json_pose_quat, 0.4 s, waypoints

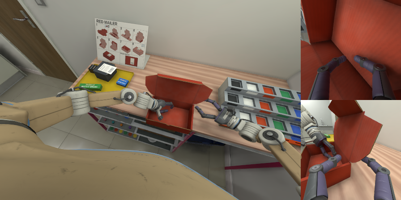R 461 -150 996, 45 88 -14, 89 -46 0, 50, tips 0 -33 146, 0 34 147. L 431 11 904, 38 -56 -74, -41 61 -68, 19, tips 0 16 144, 0 -19 146. Base. Head 17 57. Camera 77 20 1532, 52 16 -84, 29 -96 0
{"right": {"position": [0.461, -0.150, 0.996], "rotation": [0.341, -0.646, -0.392, -0.559], "gripper": 0.050, "thumb": [0.000, -0.033, 0.146], "index": [0.000, 0.034, 0.147]}, "left": {"position": [0.431, 0.011, 0.904], "rotation": [0.109, -0.271, 0.891, -0.347], "gripper": 0.019, "thumb": [0.000, 0.016, 0.144], "index": [0.000, -0.019, 0.146]}, "base": [0.000, 0.000, 0.000], "head": [0.299, 0.999]}

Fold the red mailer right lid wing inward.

{"right": {"position": [0.436, -0.146, 1.002], "rotation": [0.337, -0.647, -0.387, -0.564], "gripper": 0.039, "index": [0.000, 0.033, 0.146]}, "left": {"position": [0.428, 0.014, 0.888], "rotation": [0.107, -0.271, 0.893, -0.342], "gripper": 0.059, "thumb": [0.000, 0.057, 0.149]}}
